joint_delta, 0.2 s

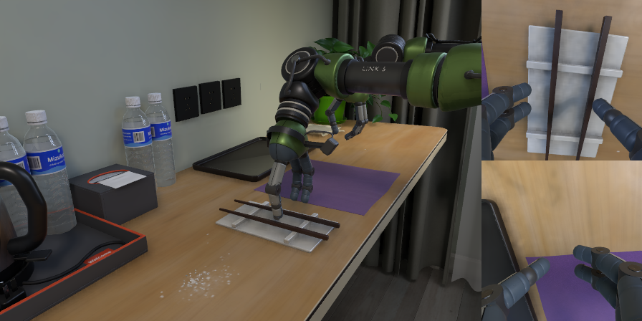R joints -10 -15 109 -14 -46 -160, 470 -176 837, 18 1 -98, -98 7 -18, 25, tips 0 -22 145, 12 21 147, -12 21 147. L joints -9 -8 99 -40 -97 -83, 406 240 797, 0 0 -100, -3 100 0, 67, tips 0 43 146, 12 -41 147, -12 -41 147. Torso joints 688. Base. Camera 96 793 1077, 58 -76 -30, -80 -59 -4

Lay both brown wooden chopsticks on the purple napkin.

R500500500500500500501t500499501i500500500m500500500 L512498496499512495499t500500499i500501500m500501500 B500500500
